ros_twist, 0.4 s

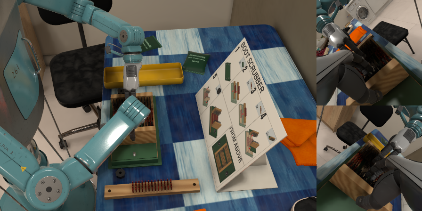R 440 -68 837, 0 0 -100, 0 100 0, 50, tips 15 14 124, 24 80 126, 6 79 126. L 440 66 837, 0 0 -100, 0 100 0, 50, tips 15 -14 125, 24 -79 125, 6 -79 125. Base. Camera 488 -765 1677, 4 69 -73, 100 -7 -2

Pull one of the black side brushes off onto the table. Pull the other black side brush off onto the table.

right_twist: {linear: {x: 0.000, y: 0.000, z: 0.000}, angular: {x: 0.00, y: 0.00, z: 0.00}}
right_gripper: {position: 0.024}
right_thumb: {thumb_x: 0.000, thumb_y: 0.020, thumb_z: 0.000}
right_index: {index_x: 0.000, index_y: -0.029, index_z: 0.000}
right_middle: {middle_x: 0.000, middle_y: -0.023, middle_z: 0.000}
left_twist: {linear: {x: 0.000, y: 0.000, z: 0.000}, angular: {x: 0.00, y: 0.00, z: 0.00}}
left_gripper: {position: 0.024}
left_thumb: {thumb_x: 0.000, thumb_y: -0.021, thumb_z: 0.000}
left_index: {index_x: 0.000, index_y: 0.022, index_z: 0.000}
left_middle: {middle_x: 0.000, middle_y: 0.022, middle_z: 0.000}
cmd_vel: {linear: {x: 0.000, y: 0.000}, angular: {z: 0.000}}
